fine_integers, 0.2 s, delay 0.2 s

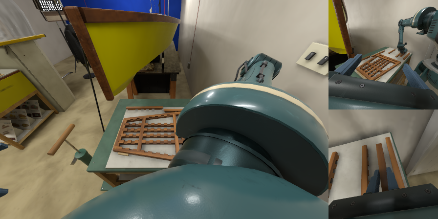R -12 -466 83, -61 -46 -65, -60 80 0, 19. L 446 97 336, -25 -97 -7, -94 26 -21, 110. Base. Head -53 43. Camera 79 -66 613, 44 -58 -69, -80 -60 0
-1192,-46607,8268,7359,-21838,3319,1884,44577,9696,33564,9358,-15081,11472,11000,0,0,0,-9256,7583

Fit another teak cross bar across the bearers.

7710,-43135,9225,10459,-20730,4504,0,44593,9698,33549,9361,-15081,11469,11000,-2,3,1,-9252,7582
